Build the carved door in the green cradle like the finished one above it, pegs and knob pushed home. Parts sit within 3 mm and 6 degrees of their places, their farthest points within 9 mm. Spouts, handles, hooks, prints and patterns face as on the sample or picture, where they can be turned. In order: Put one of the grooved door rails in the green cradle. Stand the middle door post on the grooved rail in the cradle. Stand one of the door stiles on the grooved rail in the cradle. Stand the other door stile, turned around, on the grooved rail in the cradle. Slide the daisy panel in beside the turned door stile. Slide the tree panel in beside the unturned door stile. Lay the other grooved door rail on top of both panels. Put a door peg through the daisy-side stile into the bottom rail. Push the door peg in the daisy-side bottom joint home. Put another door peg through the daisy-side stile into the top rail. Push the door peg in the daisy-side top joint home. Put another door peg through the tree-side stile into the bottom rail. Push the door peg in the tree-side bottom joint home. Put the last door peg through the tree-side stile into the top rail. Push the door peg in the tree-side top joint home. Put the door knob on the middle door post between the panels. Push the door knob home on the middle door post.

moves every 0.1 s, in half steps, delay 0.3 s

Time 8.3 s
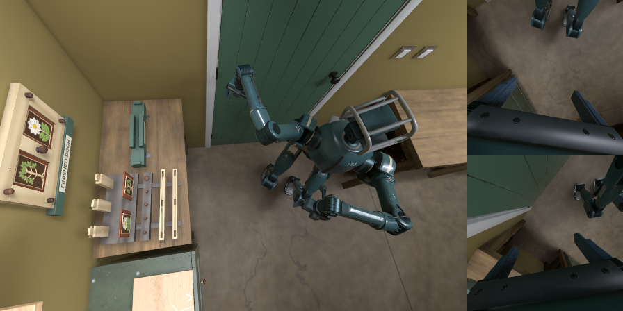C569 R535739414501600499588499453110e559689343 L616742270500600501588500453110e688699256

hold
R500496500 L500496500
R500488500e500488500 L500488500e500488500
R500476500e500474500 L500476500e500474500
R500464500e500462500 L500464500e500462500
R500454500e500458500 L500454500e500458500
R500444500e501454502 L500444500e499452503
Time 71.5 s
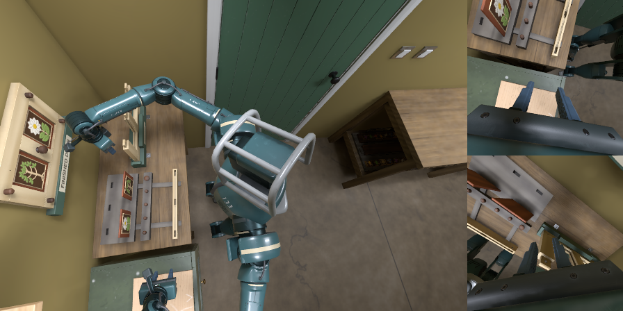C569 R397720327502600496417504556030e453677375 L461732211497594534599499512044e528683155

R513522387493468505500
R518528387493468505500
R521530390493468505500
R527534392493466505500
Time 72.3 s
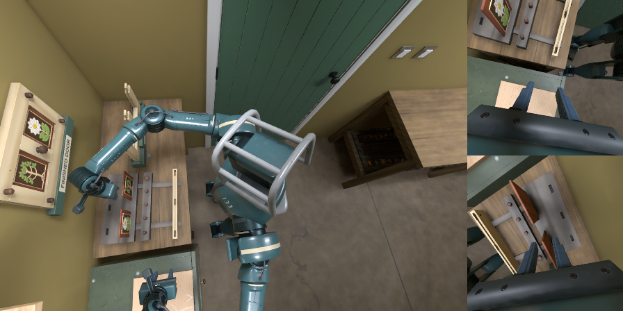C569 R403730279499599488401500511030e446683347 L461732211497594534599499512044e528683155

R508536473
R501522493498498501500
R501512497
hold
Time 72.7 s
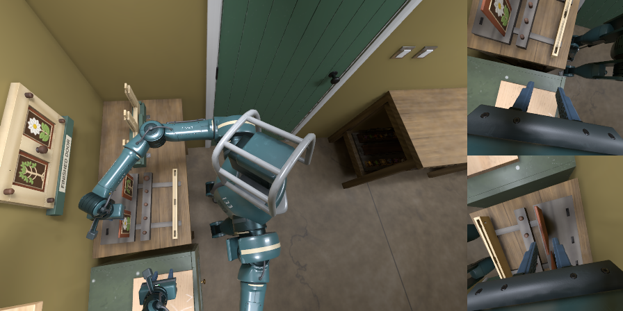C569 R408739261499599486400498492030e447688334 L461732211497594534599499512044e528683155

hold
hold
hold
hold
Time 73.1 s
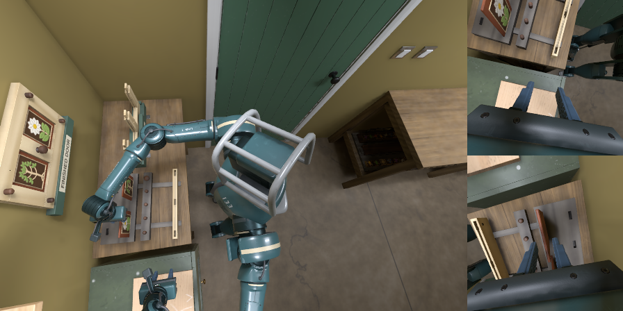C569 R409743260499599485400497491030e447689333 L461732211497594534599499512044e528683155

R500510500
R499524498500500500488
R500544496
R500554491
R502556490
R501550493
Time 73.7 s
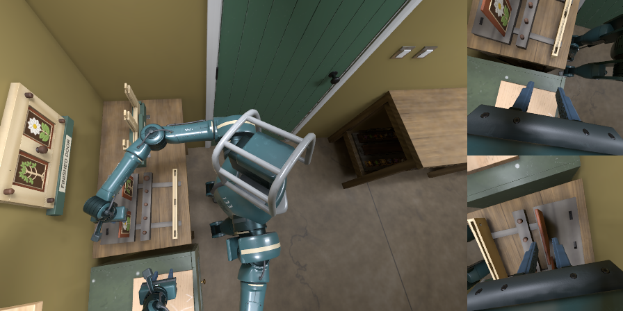C569 R408746260498599485400497492024e447691333 L461732211497594534599499512044e528683155

R500540496
R498528496
R499514498
hold
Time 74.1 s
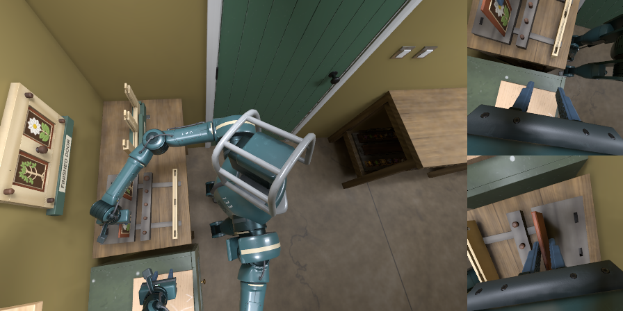C569 R409757258499599485400497491018e448696331 L461732211497594534599499512044e528683155

hold
R500500500500502500482
hold
hold
hold
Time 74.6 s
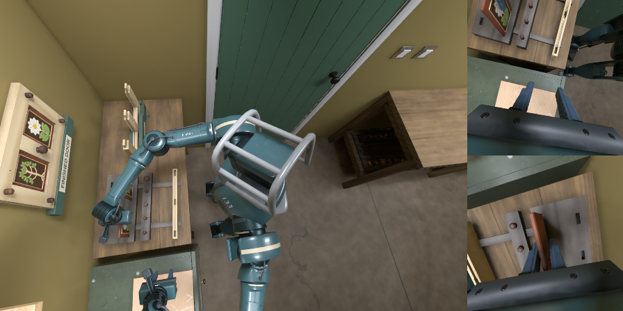C569 R409760258499599485400497491018e448698330 L461732211497594534599499512044e528683155

R497500499500500500500
hold
hold
hold
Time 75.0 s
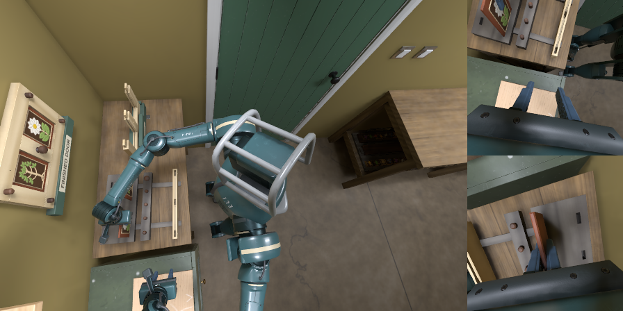C569 R409760258499599485400498492007e448698330 L461732211497594534599499512044e528683155

R498484501
R498466501
R492442508
R485424520
R472424545
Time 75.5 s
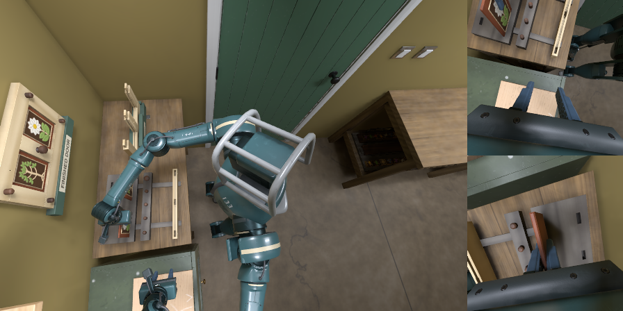C569 R409759258500599485400498492007e448698330 L461732211497594534599499512044e528683155

R459432566500498500500
R452440578
R451442583
R459444586
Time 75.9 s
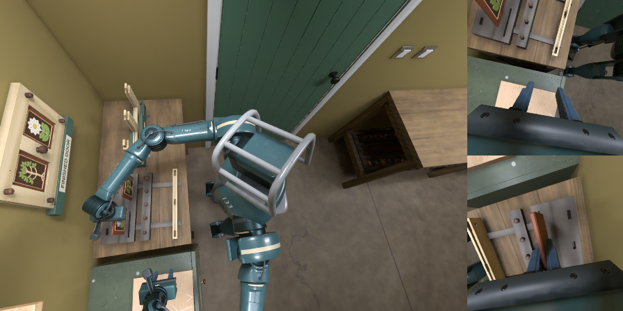C569 R406745262498599485400497492007e447691334 L461732211497594534599499512044e528683155

R465444590502498499500
R473450593
R479452597e506472563
R485454599
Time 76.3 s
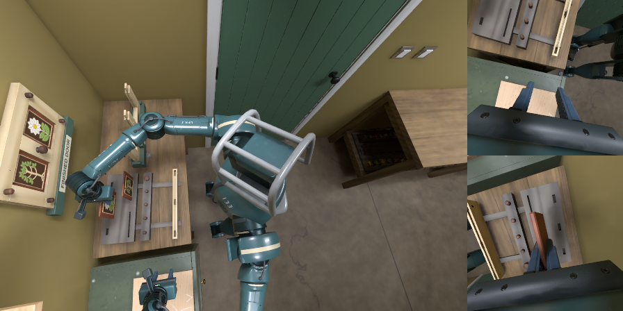C569 R396733280499599485400497491007e446685344 L461732211497594534599499512044e528683155

R490454601
R493456602500498500500
R493458604
R493458602
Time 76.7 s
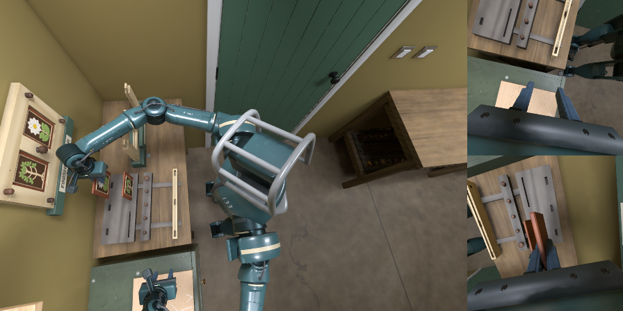C569 R392722300499599485401498490007e448679357 L461732211497594534599499512044e528683155

R493458602
R493456602
R494456601502498499500
R494458601
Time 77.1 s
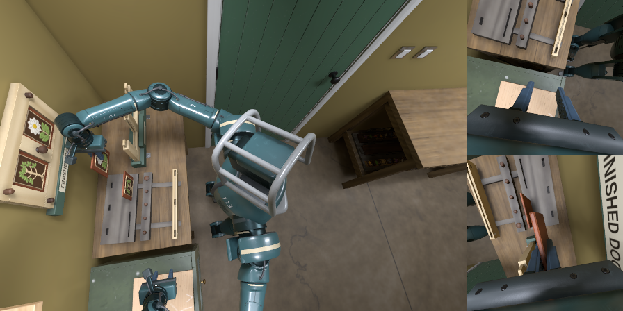C569 R390713321499599485401497489007e451676371 L461732211497594534599499512044e528683155

R495458603
R500460603
R504462603
R511468604500498500500
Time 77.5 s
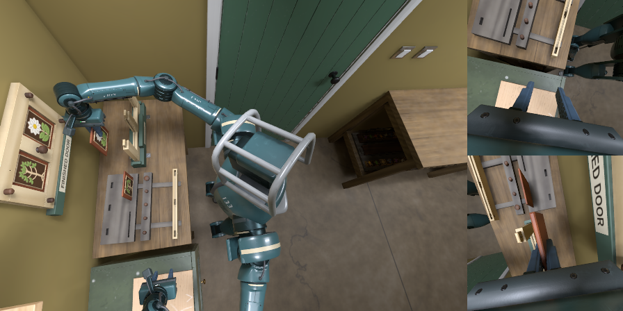C569 R389704343500599486401498488007e455673379 L461732211497594534599499512044e528683155

R520472605
R529476605
R535480603
R539486599
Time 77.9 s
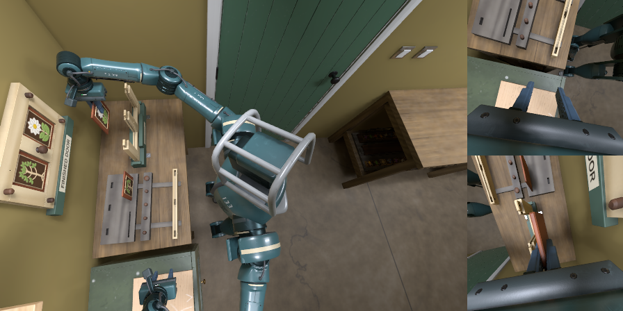C569 R391697365500599486401498488007e459670385 L461732211497594534599499512044e528683155

R540494590502498499500
R527508560
R512520527
R502520505
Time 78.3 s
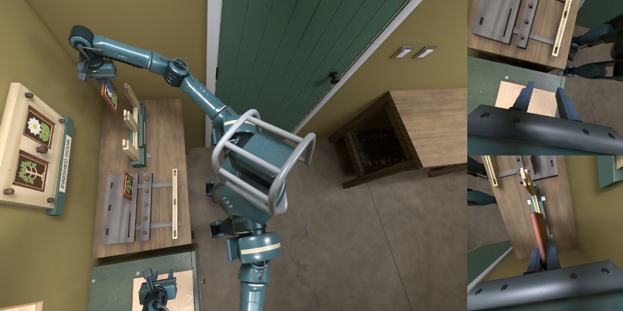C569 R398692386500599485401498488007e466669394 L461732211497594534599499512044e528683155

R501510502
R500502500
hold
hold
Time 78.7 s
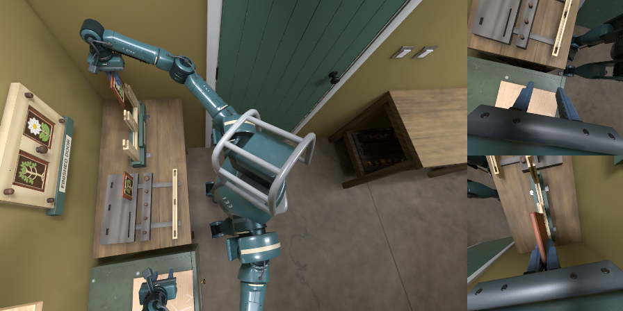C569 R401695395500599486401498487007e470671399 L461732211497594534599499512044e528683155

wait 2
R500508500
R500516500497502499500
R500528500
R500536500
